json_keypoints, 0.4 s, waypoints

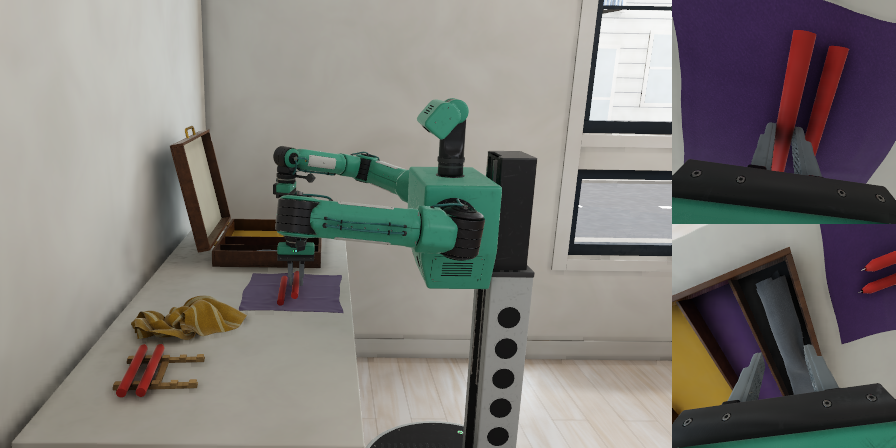R 544 -385 176, 1 0 -100, 17 99 1, 48. L 494 -91 40, 0 0 -100, 100 1 0, 20. Base. Camera 405 1667 686, -2 -97 -25, -100 1 2
{"right": {"points": [542.7, -385.5, 296.0, 537.8, -418.7, 175.8, 549.4, -351.3, 176.2]}, "left": {"points": [494.3, -91.5, 159.8, 514.7, -90.7, 39.9, 474.3, -91.2, 39.8]}, "base": [0.0, 0.0, 0.000]}

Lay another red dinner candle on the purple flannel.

{"right": {"points": [542.6, -385.2, 296.3, 538.0, -418.4, 176.1, 548.9, -350.8, 176.6]}, "left": {"points": [494.2, -90.4, 139.7, 514.0, -90.2, 19.8, 475.4, -90.5, 19.6]}, "base": [0.0, -0.2, 0.000]}
